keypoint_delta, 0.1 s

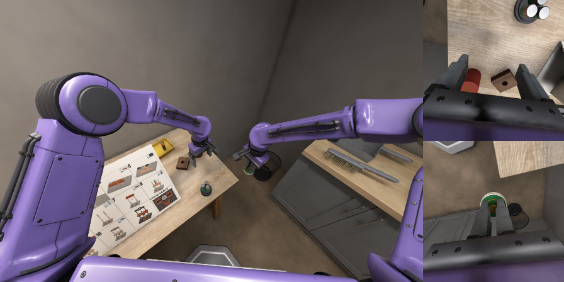R 170 547 327, 0 100 0, -56 0 83, 15. L -47 565 389, 0 100 0, -76 0 -65, 85. Base. Camera 685, 0 75 66, 100 0 0

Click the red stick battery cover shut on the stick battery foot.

R440503484491499513507499489 L480502566500501501500500501 B500500500
